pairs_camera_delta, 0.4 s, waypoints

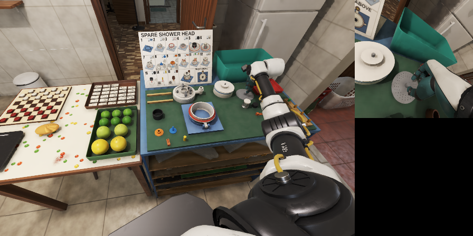R 398 -166 835, -3 64 77, 19 -75 64, 11, tips 15 26 124, 16 63 125, 6 43 74, -10 40 65, -21 39 59. Base. Camera 579, 2 -64 -76

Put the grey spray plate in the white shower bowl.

position x=-1 y=+5 z=+5 rotation rx=-0.1 ry=+0.1 rz=-0.1 grip=+1 thumb thumb_x=+0 thumb_y=+1 thumb_z=+1 index index_x=+0 index_y=+4 index_z=+1 middle middle_x=+0 middle_y=+0 middle_z=+0 ring ring_x=+0 ring_y=+0 ring_z=+0 little little_x=+0 little_y=-1 little_z=+0 | base forward=+0 left=+0 turn_left=+0.0
